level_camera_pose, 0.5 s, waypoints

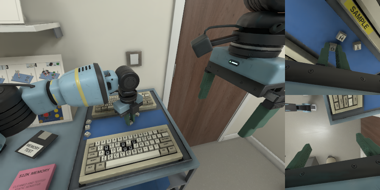R 175 169 189, 0 100 -1, -22 0 97, 110. L -54 378 345, -1 100 0, 72 0 69, 17. Camera 401, 0 57 82, 100 0 0
R544542297500600499478500597110 L486595336499600500572500569017

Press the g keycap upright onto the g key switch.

L486589335500600500565500576010
